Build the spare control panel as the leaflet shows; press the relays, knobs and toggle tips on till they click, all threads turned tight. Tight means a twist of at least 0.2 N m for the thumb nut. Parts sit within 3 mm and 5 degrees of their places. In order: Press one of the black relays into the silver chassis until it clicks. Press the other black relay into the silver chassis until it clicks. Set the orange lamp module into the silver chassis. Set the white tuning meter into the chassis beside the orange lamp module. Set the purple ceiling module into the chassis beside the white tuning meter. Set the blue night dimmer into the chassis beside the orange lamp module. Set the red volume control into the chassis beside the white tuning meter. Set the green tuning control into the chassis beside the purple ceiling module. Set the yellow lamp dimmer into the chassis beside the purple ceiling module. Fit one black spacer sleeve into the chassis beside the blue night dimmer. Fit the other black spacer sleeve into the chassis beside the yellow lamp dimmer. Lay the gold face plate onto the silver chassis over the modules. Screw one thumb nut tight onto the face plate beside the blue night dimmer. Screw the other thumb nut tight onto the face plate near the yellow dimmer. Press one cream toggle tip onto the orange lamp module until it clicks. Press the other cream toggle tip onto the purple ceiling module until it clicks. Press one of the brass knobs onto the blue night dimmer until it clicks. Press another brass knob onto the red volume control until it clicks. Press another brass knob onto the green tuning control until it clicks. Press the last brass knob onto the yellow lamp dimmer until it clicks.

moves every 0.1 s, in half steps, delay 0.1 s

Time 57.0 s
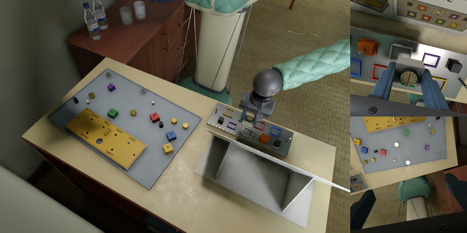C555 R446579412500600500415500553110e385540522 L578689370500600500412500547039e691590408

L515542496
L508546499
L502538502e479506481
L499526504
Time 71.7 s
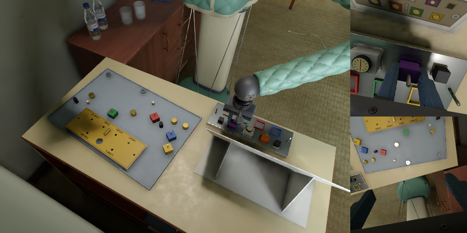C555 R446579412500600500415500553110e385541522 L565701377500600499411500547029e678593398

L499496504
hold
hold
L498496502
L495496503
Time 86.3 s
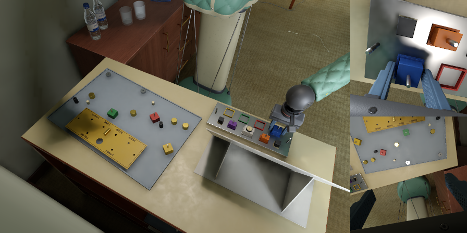C555 R446579412500600500415500553110e385541522 L610704370501600500412501547043e709594427

L497458504
L493448503500500500503
L485448504
L473452504
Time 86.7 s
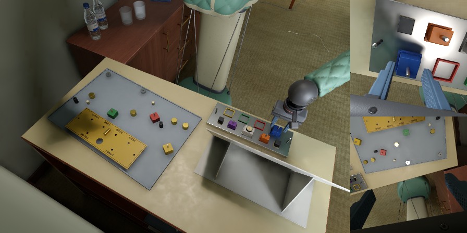C555 R446579412500600500415500553110e385541522 L609696370500600499412501547046e711593429

L460464508500502500500
L448470510e468490457
L438478511500504500500e456488445
L424482511500508500500e445486433
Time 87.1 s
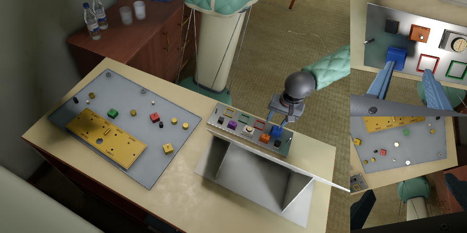C555 R446579412500600500415500553110e385541522 L600689372500600499412501548046e706591423

L411490515500512500500e432488425
L400494517500514500500e421488419
L392496518500516500500e412486416
L388498519500518500500
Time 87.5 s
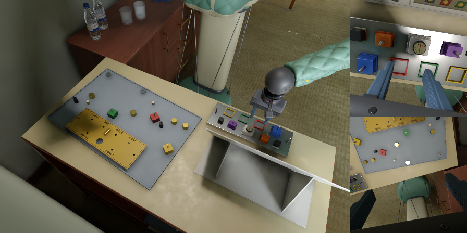C555 R446579412500600500415500553110e385541522 L584688374500600499416501554046e696590413

L386496517500518500500
L384496519500516502500
L384496519500516502500e389492429
L386498519500518500500e381490431
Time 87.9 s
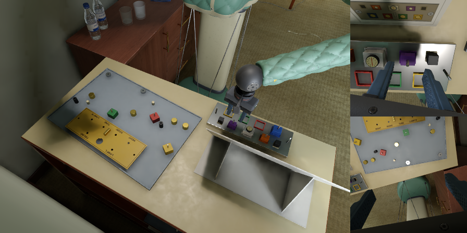C555 R446579412500600500415500553110e385541522 L560688377500600499424501564046e677588397

L384494519500518500500e380494437
Re504506486 L386496519500518500500e381502446
L388496517500518502500e380504453
L388498517500516502500e381508460
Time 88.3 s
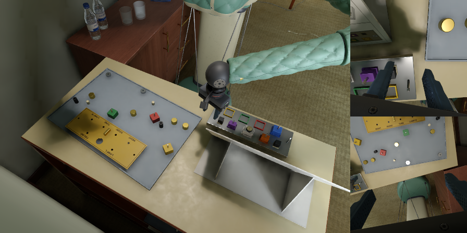C555 R446579412500600500415500553110e385541522 L533688381501600500434501575046e647586383

L386492517500516502500e376506465
L388498519500518500500e377506469
L388496517500516500500e378506476
L384494519500516502500e375508481
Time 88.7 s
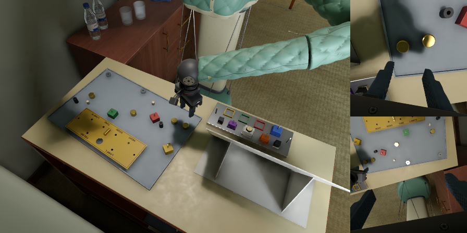C555 R446579412500600500415500553110e385539522 L509688384500600500444500583046e623586377

L392504518500512500500e383522486
L401504515500508500500e390522491
L419510514e406518496
L442520511498502502500
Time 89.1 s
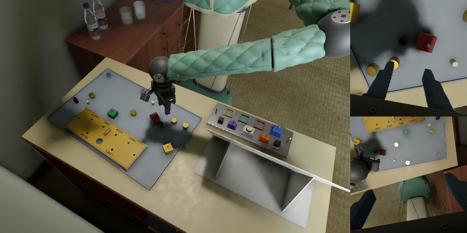C555 R446579412500600500415500553110e385540522 L489688387501600500450500586046e607588375

L465520507
L485516504
L498510502
hold
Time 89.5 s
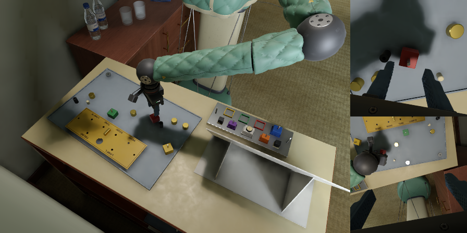C555 R446579412500600500415500553110e385540522 L480693388500600500451500587046e597590375

hold
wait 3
L502498502
L504498503
hold
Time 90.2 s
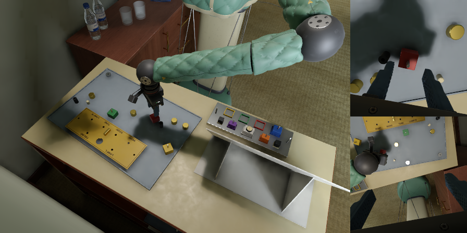C555 R446579412500600500415500553110e385540522 L480694388500600499451500587046e597591375

hold
hold
L502506502
L502516502
L502534502
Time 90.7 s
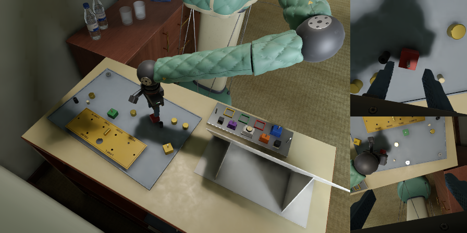C555 R446579412500600500415500553110e385540522 L480695388500600500451500587046e597592375

L502546500500502500500e477534503
L502546500e477534503
L500536502500500500500e477528503
L501528504
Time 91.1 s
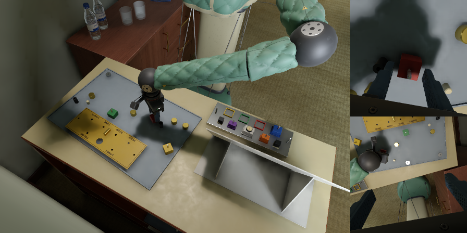C555 R446579412500600500415500553110e385540522 L480704388500600500451500587046e596596376

L500510500
L502504500
hold
hold
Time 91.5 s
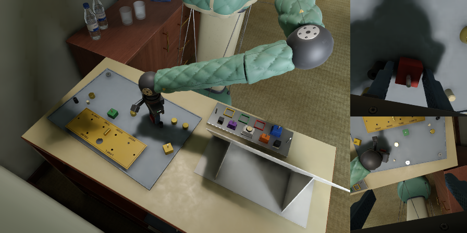C555 R446579412500600500415500553110e385540522 L480707388500600500451500587046e595598376

L502496502500500500460
L502496502500500500460
L502496500500500500460
L502498500500500500490
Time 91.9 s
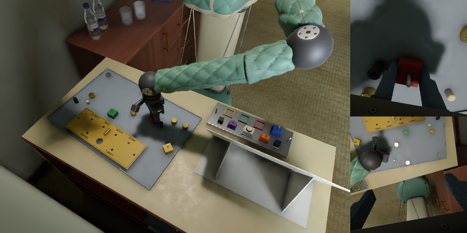C555 R446579412500600500415500553110e385540522 L480707388500600500451500587033e595598376

L502498502500500500490
L502496502500500500490
hold
hold
L500498502
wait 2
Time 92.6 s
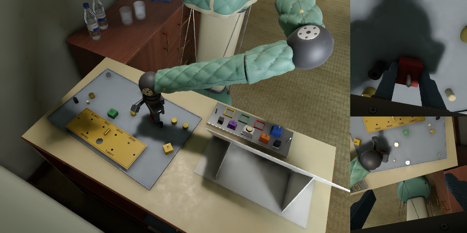C555 R446579412500600500415500553110e385540522 L480707388500600500451500587033e595598376

hold
L502488502
L502474502
L502454502
L502440502e502474498
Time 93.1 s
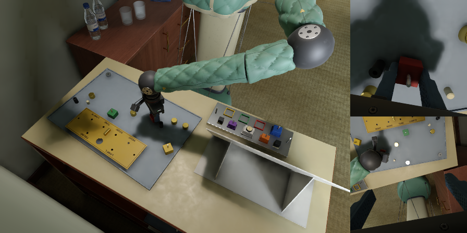C555 R446579412500600500415500553110e385540522 L480704388500600500451500587033e596596376

L504436503
L508442501
L518450501
L529460498500498500500
